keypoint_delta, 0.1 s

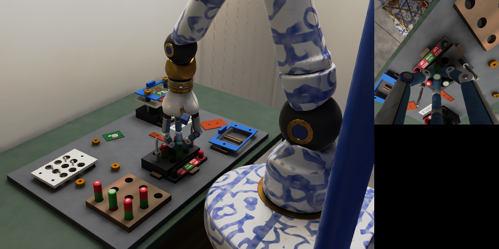R -9 541 881, 0 100 -1, -92 0 38, 12, tips 0 -12 146, 12 7 146, -13 8 145. Base. Camera 630, 1 48 88, 100 -2 0

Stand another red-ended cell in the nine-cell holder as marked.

R500504500489500504511500495t500515492i482489487m519490489 B500500500
